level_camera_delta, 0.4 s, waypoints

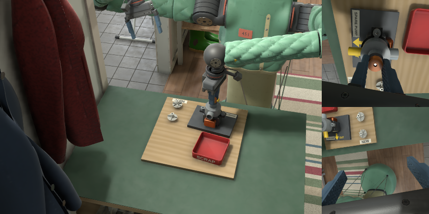R -103 940 1427, 24 91 -34, -93 31 18, 110. L 154 1083 1167, 0 100 0, -53 0 -85, 24. Base. Camera 2052, -3 69 72, 100 5 0

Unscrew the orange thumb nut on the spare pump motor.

R501500500501499501500 L500500500500501500493 B500500500
